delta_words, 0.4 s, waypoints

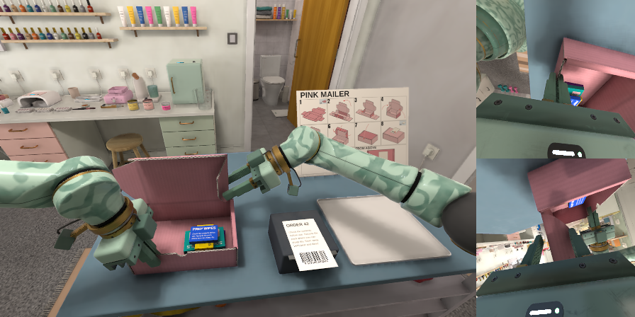R -24 338 376, -86 51 -10, 6 -9 -99, 51. L -173 405 232, 27 96 2, -7 0 100, 2. Base. Head 0 35. Camera 1312, 0 56 83, 100 0 0

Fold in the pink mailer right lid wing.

R left 30 down 1 away 10 tipaway 0 close 1 L right 1 near 1 cw 1 close 2 B500500500
